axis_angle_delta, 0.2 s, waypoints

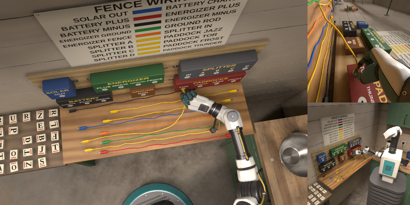R 587 -356 104, 89 15 -42, 9 86 50, 0, tips 16 36 123, 16 58 124, 7 45 63, -10 43 56, -22 42 51. Base. Camera 288 -89 1293, 25 -10 -96, -37 -93 0

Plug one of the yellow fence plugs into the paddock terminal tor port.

position: 0.8 -0.3 0.0; rotation: -0.43 -0.22 -0.88 0.2; gripper: 0.0; thumb: 0.3 3.3 -1.7; index: 0.6 -3.2 -1.7; middle: 0.0 0.0 0.0; ring: 0.0 -0.1 0.0; little: 0.1 -0.1 0.0
base: 0.0 0.0 0.0
